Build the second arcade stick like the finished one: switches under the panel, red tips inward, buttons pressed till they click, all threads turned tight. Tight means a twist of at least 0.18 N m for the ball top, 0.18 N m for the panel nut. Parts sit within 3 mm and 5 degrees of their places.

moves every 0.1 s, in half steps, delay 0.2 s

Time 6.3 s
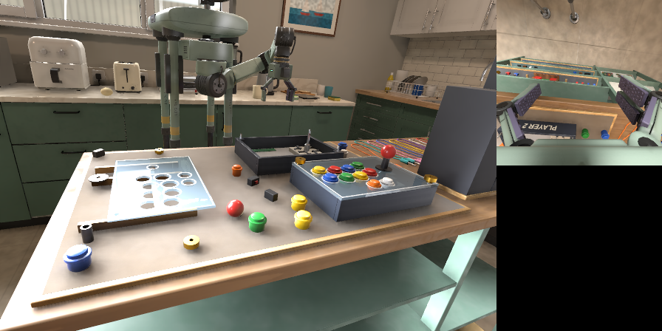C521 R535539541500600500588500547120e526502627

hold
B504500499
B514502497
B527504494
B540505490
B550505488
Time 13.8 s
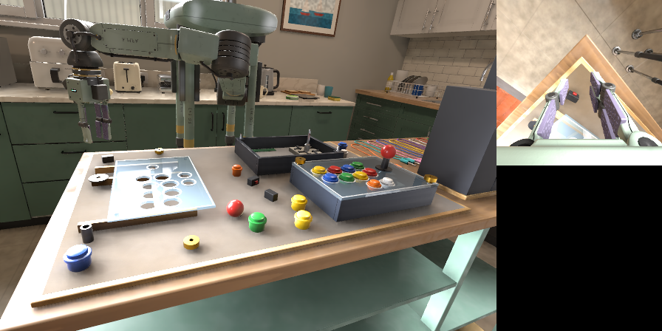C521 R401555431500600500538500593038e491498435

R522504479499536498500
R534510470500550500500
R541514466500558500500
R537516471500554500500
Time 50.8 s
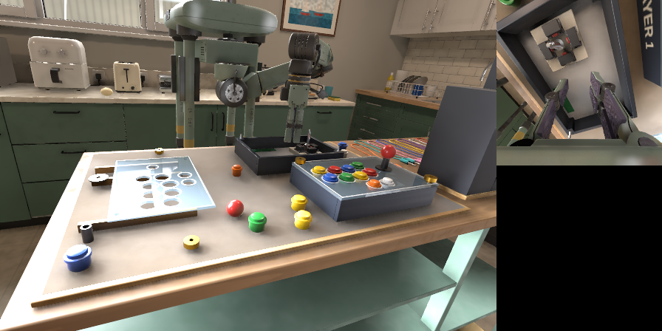C521 R538550450500600500490500401038e571499534

R449498462500592500500e510532419
R449498462498592501500e504528420
R448500460498592501500e491492434
R447500461500590500500e490490435
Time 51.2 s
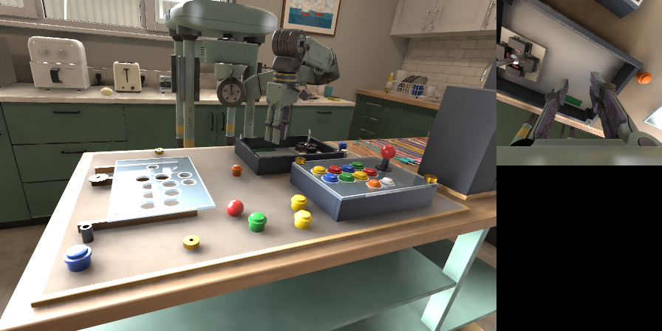C521 R526549442500600501428501431038e574504516

R448500463500590500500e489510426
R447502461501594502500e487508430
R449502462499592503500e480492438
R449502462498590501500e480500438
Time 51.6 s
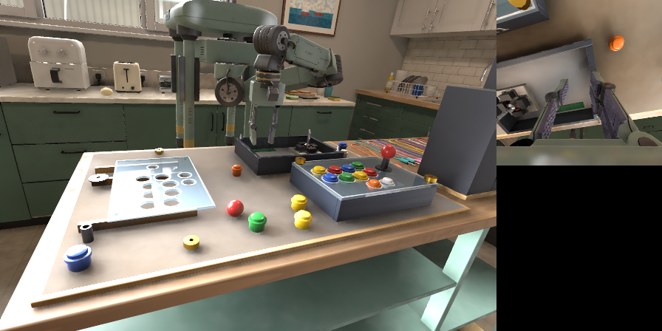C521 R513549432500600501400500503038e571505496

R448504463498592501500
R449506462500592500500e473500437
R448506460498592501500e467492440
R447506461498592501500e469508439
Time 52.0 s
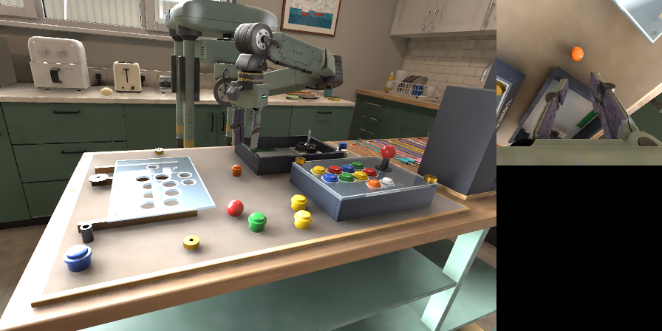C521 R501550424500600501425499567038e566505482

R448510463499594503500
R448510463501592502500e466504446
R447508461498592501500e461490450
R449508462498590501500
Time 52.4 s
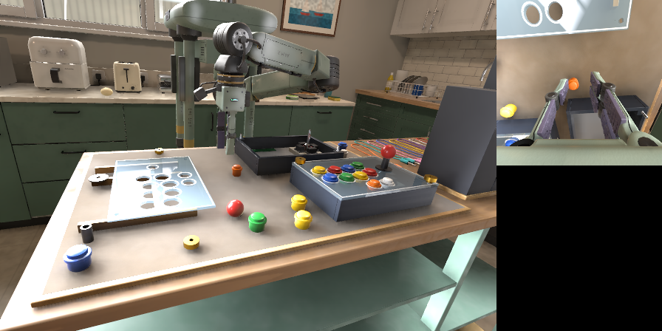C521 R491551416500600501478499597038e560507471

R449512462498594501500
R447514461498594501500e457512451
R447512461500594500500e455492459
R454508466500584500500e459498463
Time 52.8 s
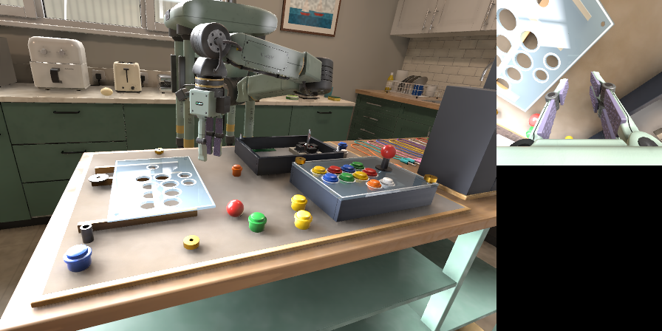C521 R480553407500600501545499589038e552509460

R461508471498568501500e467510468
R474506482498546501500
R490502494
R499500498
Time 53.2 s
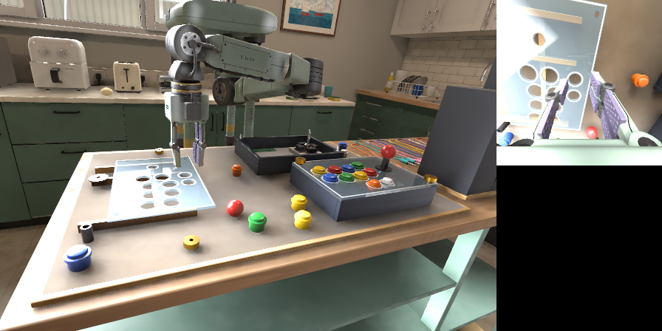C521 R470556400501600501589499545038e542509451

hold
R500500500500500500500
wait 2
R500506500498500501540
R500512500498500501540
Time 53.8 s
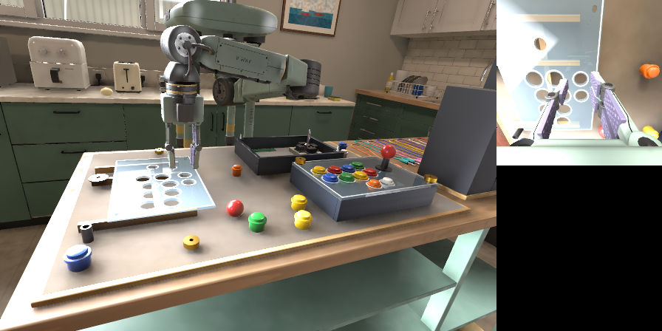C521 R468556399500600501593499537038e541510450

R500516500499500503540
R500514500501500502540
R502514499500500500536
R502514499
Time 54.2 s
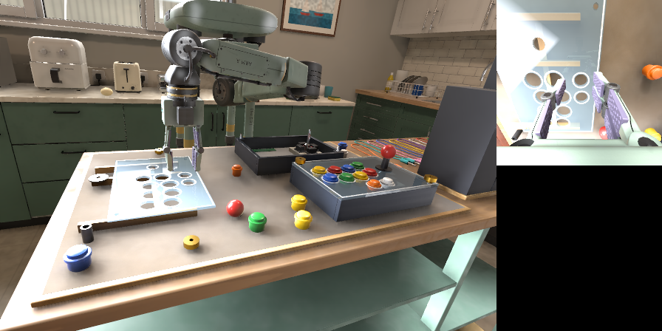C521 R468559399499600500593501537055e542511450

R500516500
R500514500
R500512500
R500508500
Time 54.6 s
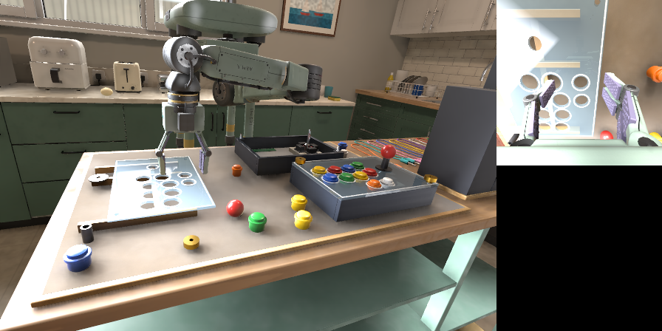C521 R469561399499600500593501537086e542513450

R500504500
hold
hold
R500500500500500500472
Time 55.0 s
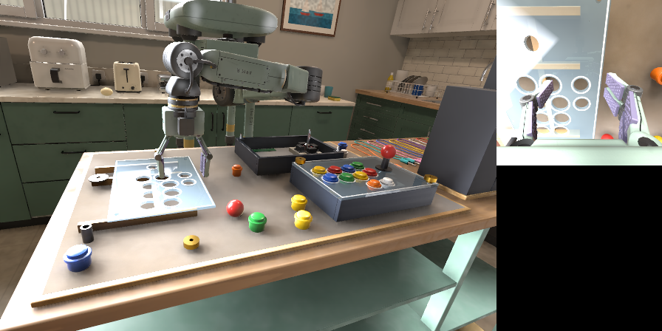C521 R469563399499600500593501537087e543513450

hold
hold
hold
hold
hold
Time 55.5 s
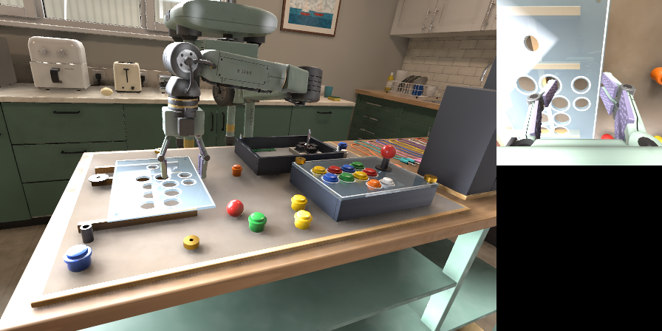C521 R469563399500600500593501537071e543513450

hold
hold
hold
hold
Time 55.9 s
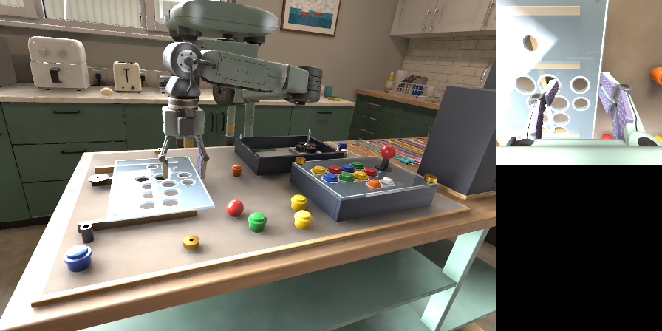C521 R469563399500600500593501537070e543513450

R499488498
R499468498502500499500
R509458504500482500500
R527464515500452500500
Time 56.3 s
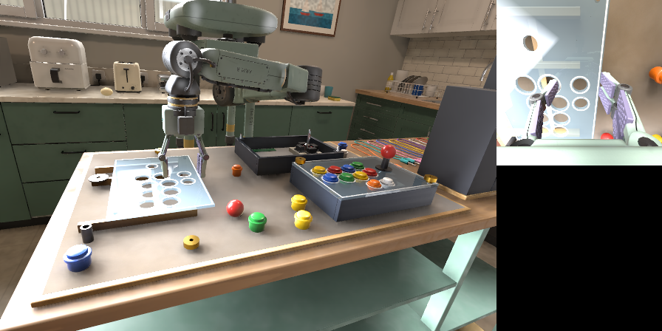C521 R469562399500600500593500537070e542513450

R542472523500430500500
R548474526500416500500
R551476527498410501500
R554476528500408500500
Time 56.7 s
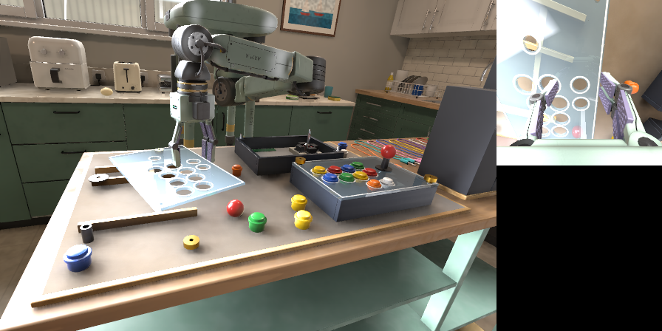C521 R475555402501600500571499570070e545507454

R554476528501410502500
R551476527500410500500
R551478527500412500500
R551478527500412500500e527478554
